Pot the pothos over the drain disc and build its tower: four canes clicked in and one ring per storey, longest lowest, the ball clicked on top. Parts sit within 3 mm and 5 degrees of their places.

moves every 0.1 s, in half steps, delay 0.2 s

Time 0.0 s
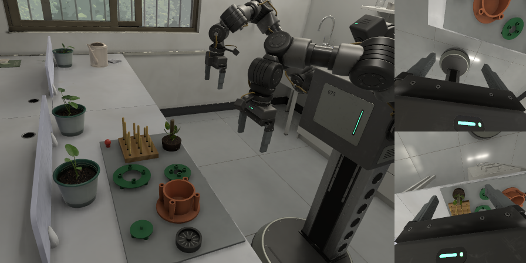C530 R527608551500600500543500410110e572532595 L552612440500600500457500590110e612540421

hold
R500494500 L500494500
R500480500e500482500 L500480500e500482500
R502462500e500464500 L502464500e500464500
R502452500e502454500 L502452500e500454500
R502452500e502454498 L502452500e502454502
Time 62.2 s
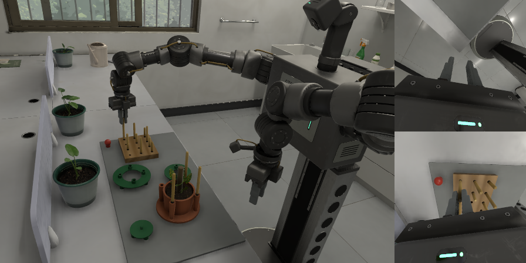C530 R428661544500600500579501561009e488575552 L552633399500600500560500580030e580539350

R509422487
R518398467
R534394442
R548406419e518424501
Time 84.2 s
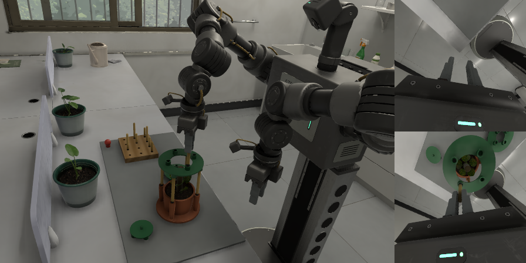C530 R504620434500600500530500596009e511534495 L552633399500600500560500580030e580539350

R498508500
R498498500
R500496502
R500494502
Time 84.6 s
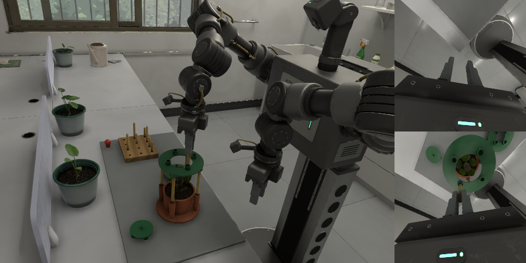C530 R504620433500600500530500596009e511535494 L552633399500600500560500580030e580539350

hold
hold
R500500500
hold
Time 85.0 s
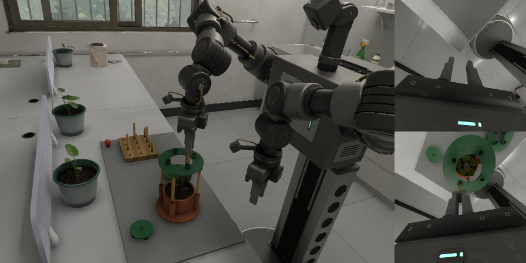C530 R504619434500600499530500596009e511534495 L552633399500600500560500580030e580539350

hold
hold
R502504500
R500508500500500500513
hold
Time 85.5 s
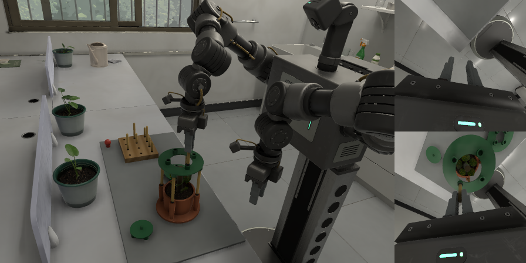C530 R504619434500600500529500596009e511534495 L552633399500600500560500580030e580539350

R500504502
hold
R500500500
hold
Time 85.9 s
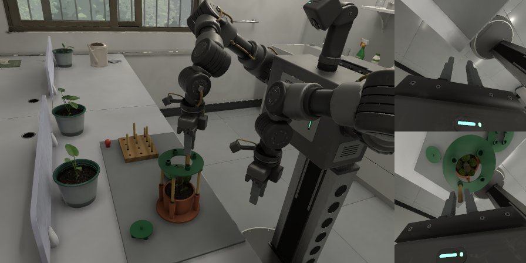C530 R504620434500600500530500596022e511535495 L552633399500600500560500580030e580539350

hold
R500482500
R500462500
R498446504
R493446512500500500504
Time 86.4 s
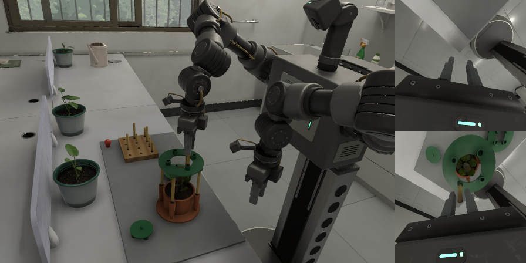C530 R504619434500600500529500596022e511534495 L552633399500600500560500580030e580539350

R473470536e500476534
R451500565
R434522588
R425532599
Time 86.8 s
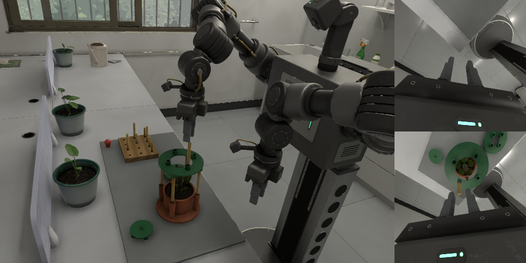C530 R501610437500600500530500596026e513528498 L552633399500600500560500580030e580539350

R425538603
R427540601
R427540601e472520578
R425544601e477520573
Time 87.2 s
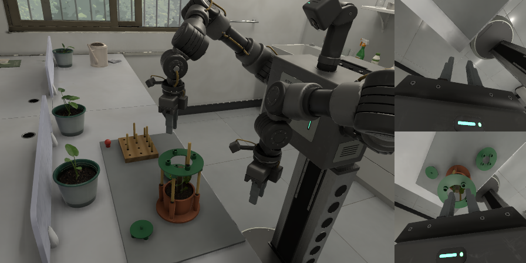C530 R487616456501600499530500596026e504531515 L552633399500600500560500580030e580539350

R425544599
R425546599e473540568
R425548599e475548566
R427550599
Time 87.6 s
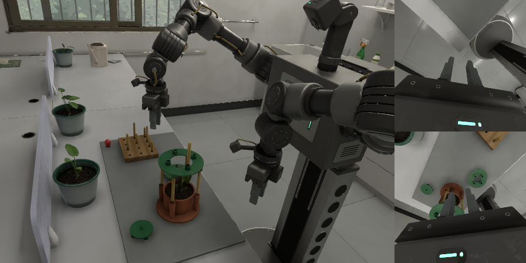C530 R471625477501600500529500596026e499536530 L552633399500600500560500580030e580538350

R427550597e480554555
R429552595
R431558595
R429562593e486560533
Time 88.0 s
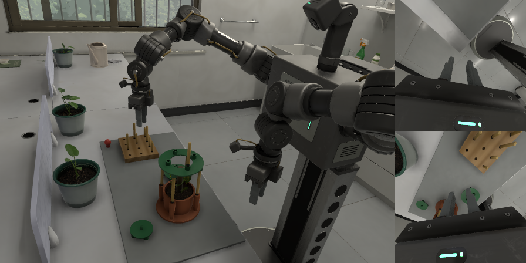C530 R455635498501600499529500596026e494547543 L552633399500600500560500580030e580539350

R436564584e484564521
R447566572e485568513
R467558546
R484548521
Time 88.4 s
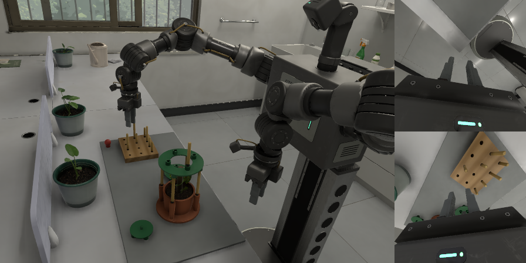C530 R441648517501600500529500596026e490559549 L552633399500600500560500580030e580539350

R496530504
R500518498
R500508498500500502500
hold
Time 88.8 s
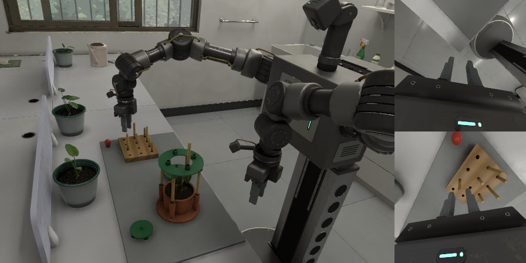C530 R436658524501600500530500596026e488568550 L552633399500600500560500580030e580539350

hold
hold
hold
hold
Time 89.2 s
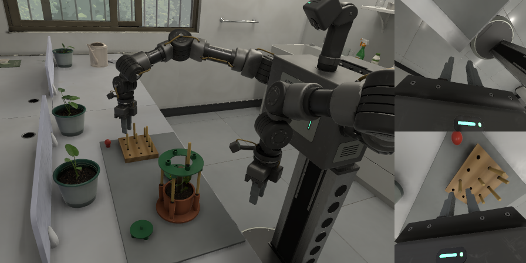C530 R436659523500600500529500596026e488569550 L552633399500600500560500580030e580539350

R500510500
R500522500
R500536500
R500542498
R500538498e496532498
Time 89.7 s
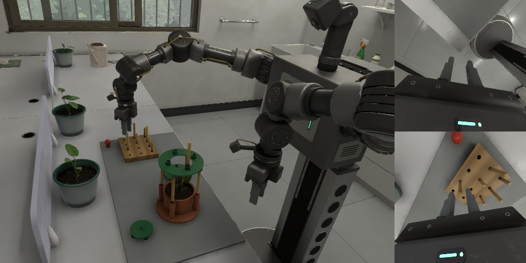C530 R436662523500600500530500596026e488570550 L552633399500600500560500580030e580539350

R502528500e498528502
R502516502
hold
hold
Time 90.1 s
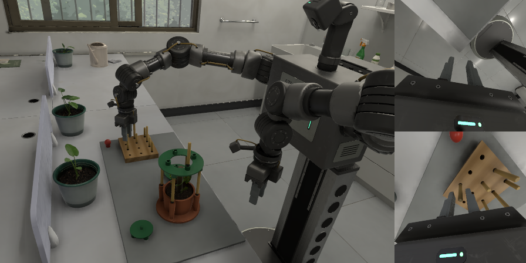C530 R436670523500600500530500596026e487576549 L552633399500600500560500580030e580538350

R500500498500500500474
hold
R500500500
hold
hold
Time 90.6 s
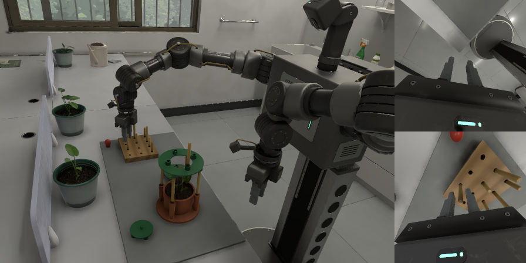C530 R436670523500600500530500596024e487577549 L552633399500600500560500580030e580539350

hold
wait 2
R500480500
R502460498
R515436485
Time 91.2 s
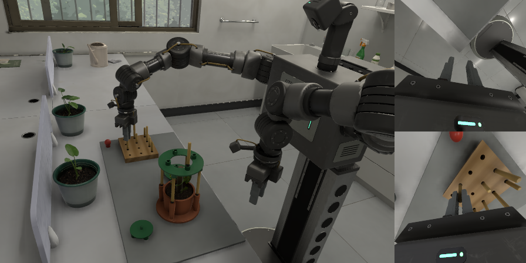C530 R436670523500600500530500596009e487577549 L552633399500600500560500580030e580539350

R532420470
R550414449
R565416432
R574422423e513436489
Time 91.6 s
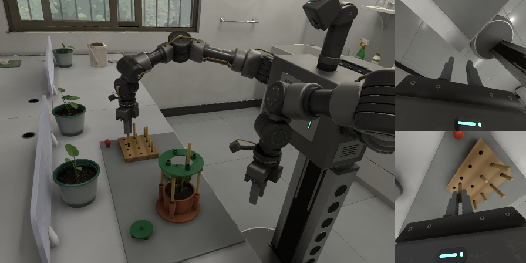C530 R439658520500600500530500596009e489569552 L552633399500600500560500580030e580539350

R578424419e516428479
R582428418e518426469
R582432418e517436463
R582434418e521436455
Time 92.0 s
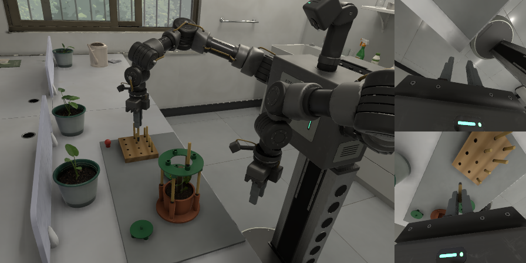C530 R453642505499600500529500596009e491556551 L552633399500600500560500580030e580539350

R582436416e524438450
R584440416e522446443
R584442414e528440438
R584442412e533442434
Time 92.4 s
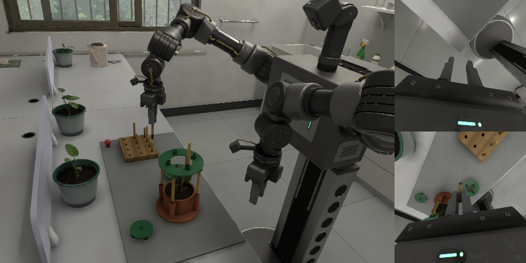C530 R471627488499600500530500596009e496542542 L552633399500600500560500580030e580539351

R584444412e533452432
R589448410e531464430
R586456414e531470428
R582468416e531478428
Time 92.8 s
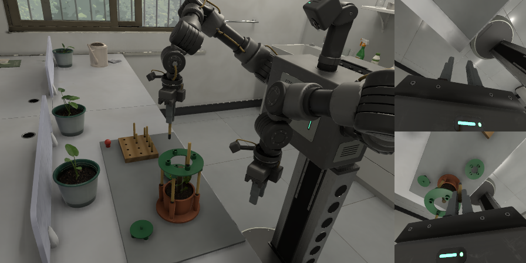C530 R488615470499600500530500596009e502530529 L552633399500600500560500580030e580539351

R573482425
R550506449
R522524475
R504528494
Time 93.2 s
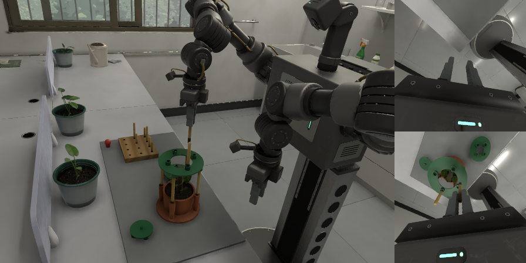C530 R505608453500600500530500596009e509526514 L552633399500600500560500580030e580539351

R498518502
R498508502
R502504500
hold
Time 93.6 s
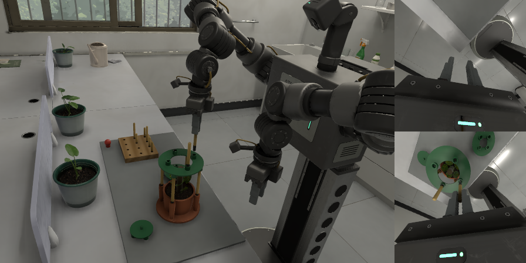C530 R508613450500600500530500596009e508528511 L552633399500600500560500580030e580539350

hold
hold
R500510502
R500520500
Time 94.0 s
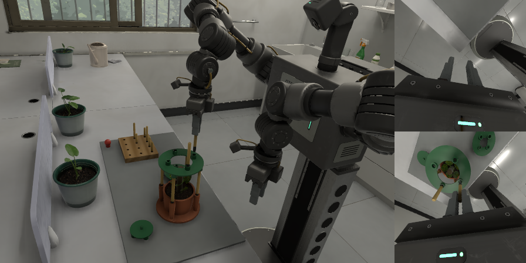C530 R508613449500600500530500596009e508529511 L552633399500600500560500580030e580539350

R500530500
R500534500
R502534500
R500526500
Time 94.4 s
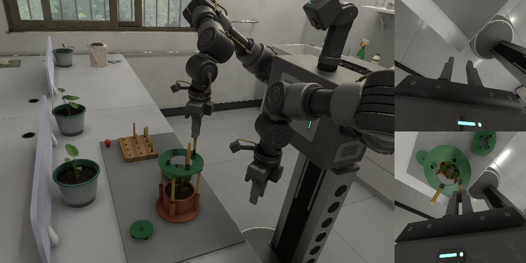C530 R508617450500600500530500596009e506531510 L552633399500600500560500580030e580539350

R500520500
hold
R498508500
R498498500
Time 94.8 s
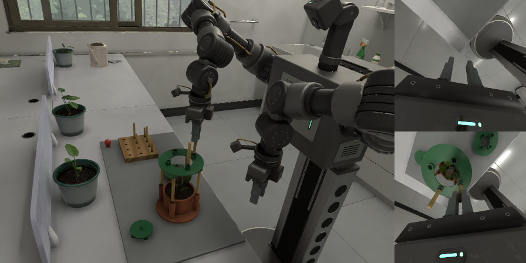C530 R509620450499600499530501596009e505533509 L552633400500600500560500580030e580539350

R498494500
hold
hold
hold
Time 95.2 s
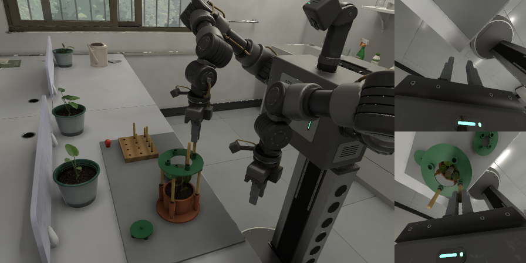C530 R508620449501600500530500596009e505533510 L552634399500600500560500580030e580539350

hold
hold
R500504502
R500508502500500500513
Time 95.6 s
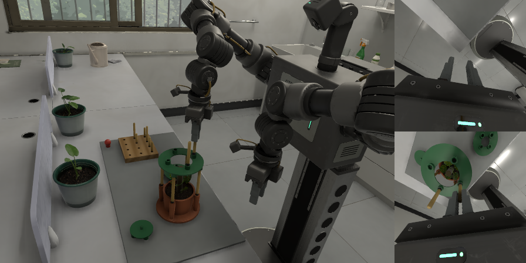C530 R508620449500600500530500596009e505533510 L552633399500600500560500580030e580539350

hold
hold
hold
hold
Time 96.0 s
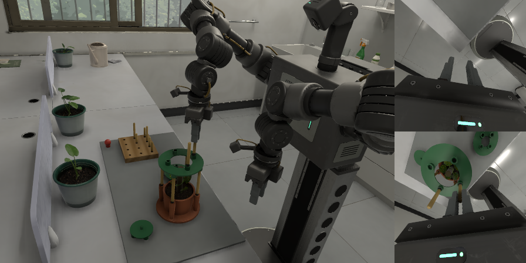C530 R508620450500600500530500596016e505533510 L552633399500600500560500580030e580539350

hold
R502482500
R500464500
R500448502e521464510
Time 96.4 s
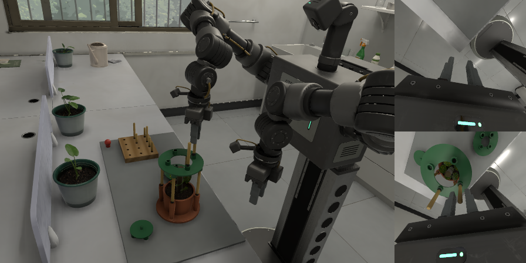C530 R508620450500600500530500596022e505533510 L552633399500600500560500580030e580539350

R495444510500500500504
R481466537
R463498566
R447522593
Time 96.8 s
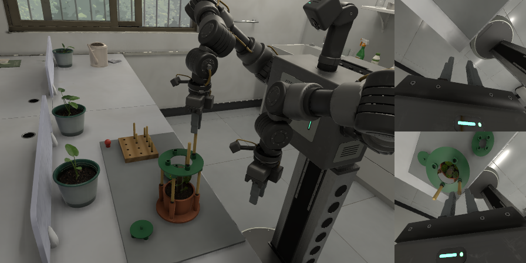C530 R508610451500600500529500596026e508527512 L552633399500600500560500580030e580539350

R439532604
R438538608e477522597
R440540608e483524595
R442540606e486528591
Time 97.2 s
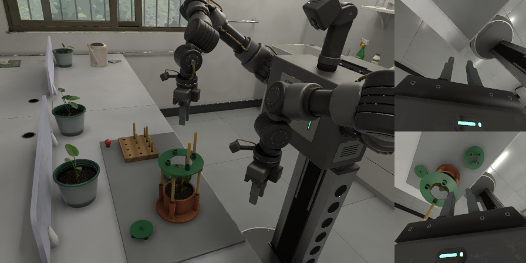C530 R496615470501600499530500596026e503530528 L552633399500600500560500580030e580539350

R440544606e488532589
R440546606
R440548606
R442548604
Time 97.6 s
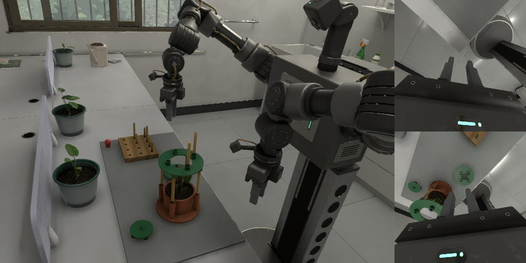C530 R484624492501600499529500596026e500535548 L552633399500600500560500580030e580539350

R443548602
R441552602e506534563
R441554602
R443556600
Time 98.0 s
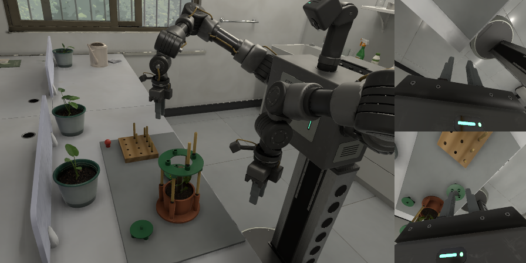C530 R472634514501600499529500596026e499544564 L552633399500600500560500580030e580539350

R445560598e500560552
R450566589e497566542
R459566573e496562530
R473558546e497548518
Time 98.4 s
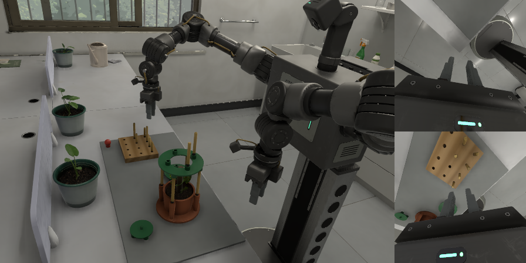C530 R460646535501600499529500596026e500554575 L552633399500600500560500580030e580539350

R489546519
R498528504
R500516498
R500508498500500502500
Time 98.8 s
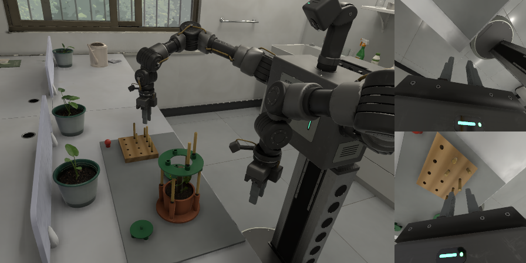C530 R455658544501600500530500596026e499564579 L552633399500600500560500580030e580539350

hold
hold
hold
hold
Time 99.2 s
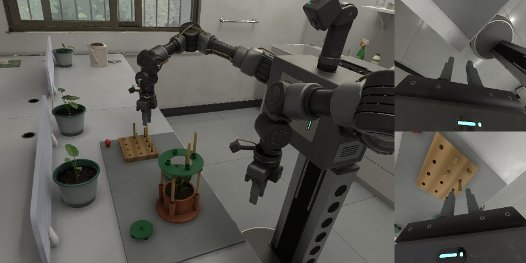C530 R455660543500600500530500596026e498566579 L552633399500600500560500580030e580539350

hold
R500510500
R500522500
R500534500e494532500
R500542498
R502540500
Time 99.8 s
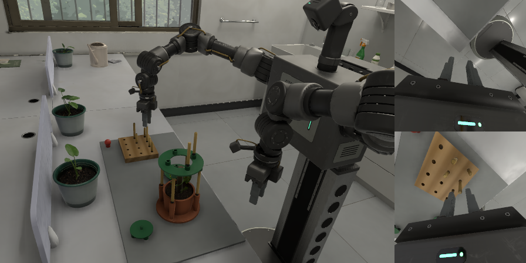C530 R455662543500600500530500596026e498567579 L552633399500600500560500580030e580539350

R502528500
R502514500
R500504500
hold
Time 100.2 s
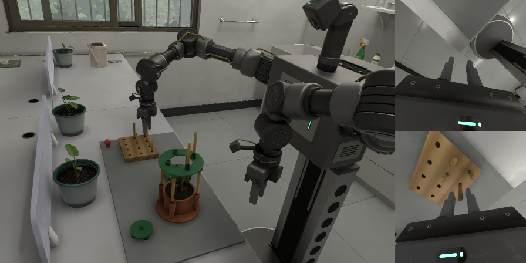C530 R455669543500600500529500596026e497573579 L552633399500600500560500580030e580539350

R500500500500500500474
hold
hold
hold
hold
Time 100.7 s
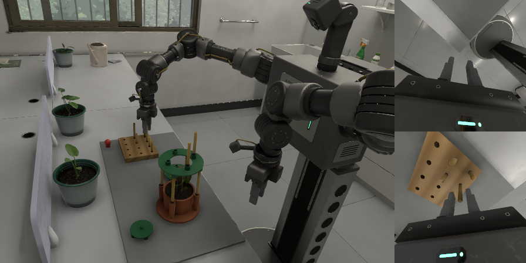C530 R455670543500600500529500596019e497573579 L552633399500600500560500580030e580539350

hold
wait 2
R500482500
R500460498
R503428488
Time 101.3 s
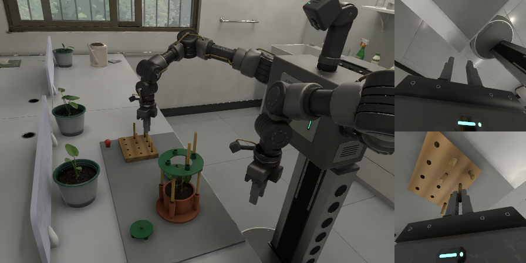C530 R455670543500600500529500596009e497573579 L552633399500600500560500580030e580539350

R508404476
R515396453
R523402431e497440464
R528412412e494428445
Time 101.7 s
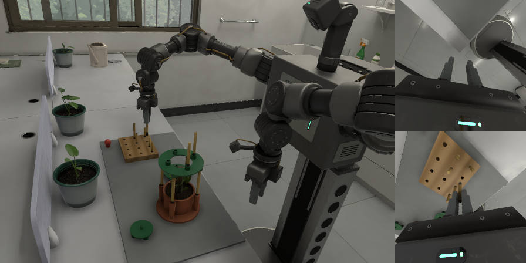C530 R456654540499600499530501596009e498566580 L552633399500600500560500580030e580539350

R529422402e495428435
R531432396e495432425
R534438394e497442424
R534442392e498452422
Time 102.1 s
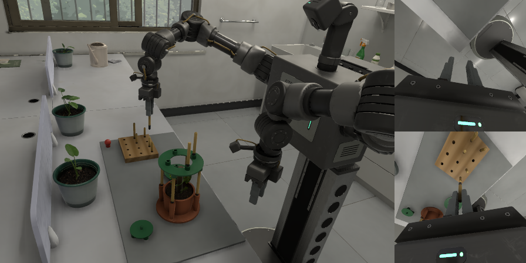C530 R462636521500600500529500596009e498553570 L552633399500600500560500580030e580539351

R534446388e502450414
R536452386e506450408
R536456386e508460408
R536458384
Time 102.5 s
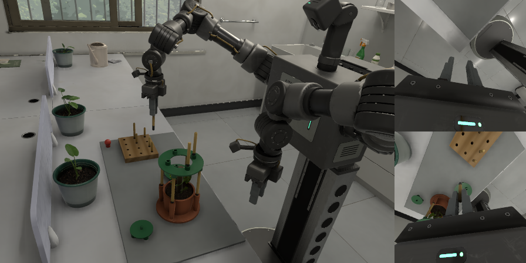C530 R469624499500600500530500596009e498541553 L552633399500600500560500580030e580539351

R534462386
R534464382e523470395
R536466382e534468390
R536470382e536478392
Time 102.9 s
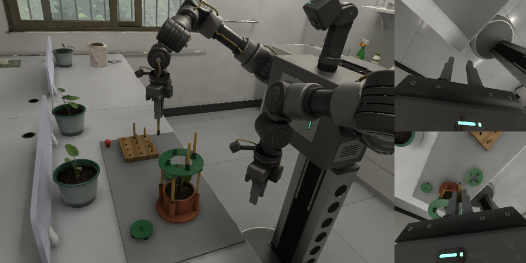C530 R476616475500600500530500596009e500534534 L552633399500600500560500580030e580539351

R538474382
R534482390
R529492404
R518508439
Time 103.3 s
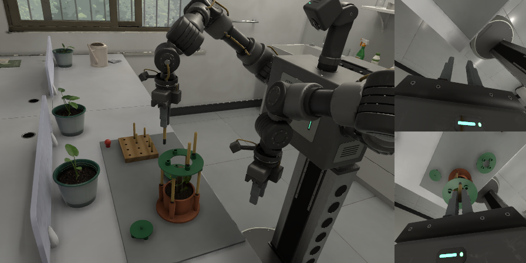C530 R484610450500600500530500596009e507529511 L552633399500600500560500580030e580539351

R508520470
R501520492
R500514500
R500508502
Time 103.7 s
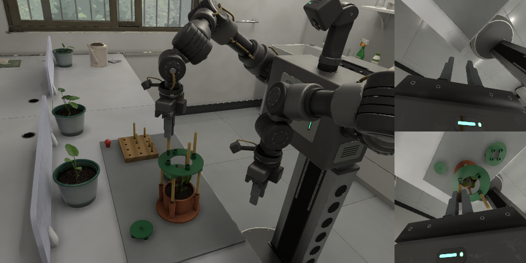C530 R488612438500600500529500596009e511532497 L552633399500600500560500580030e580539351

hold
hold
hold
R500500502
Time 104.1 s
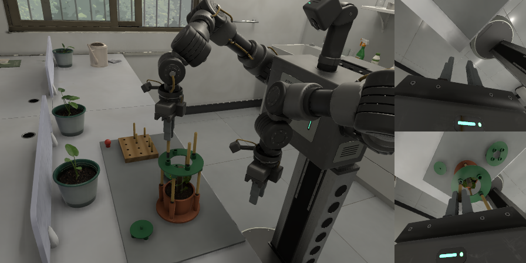C530 R487613438500600500530500596009e510533497 L552633399500600500560500580030e580539350

hold
hold
R502510500
R502522500
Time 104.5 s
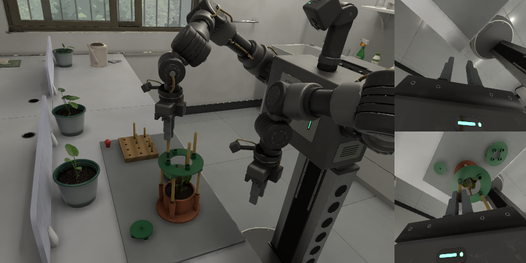C530 R487613439500600500530500596009e510533497 L552633399500600500560500580030e580539350

R500530500
R498534500
R500532500
R502526500
